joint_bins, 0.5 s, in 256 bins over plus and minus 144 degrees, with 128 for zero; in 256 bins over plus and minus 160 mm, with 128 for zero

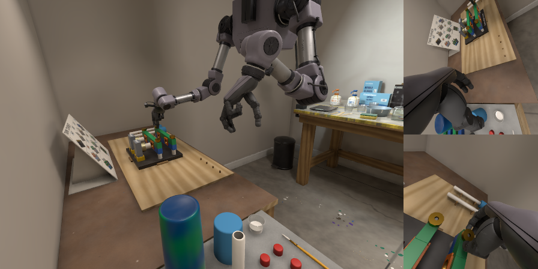R joints 16 2 69 -33 -88 98, 482 -396 140, 3 2 -100, -11 -99 -2, 21, tips 14 29 124, 22 65 125, 5 64 124, -12 43 56, -28 40 51. L joints 9 20 119 31 -103 -49, 449 343 298, 4 38 -93, -52 80 30, 65, tips 15 -7 125, 24 -86 125, 5 -87 125, -11 -40 66, -27 -37 60. Torso joints 796. Base. Camera 845 755 466, -49 -81 -32, -85 53 -5

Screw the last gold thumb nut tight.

136 128 117 133 119 147 61 125 117 131 129 136 130 128 130 128 128 128 128 128 128 128 128 128 128 128 128 128 172 128 128 128 128 128 128 128 128 128 128 128 128 128 128 128 128 128 128 128
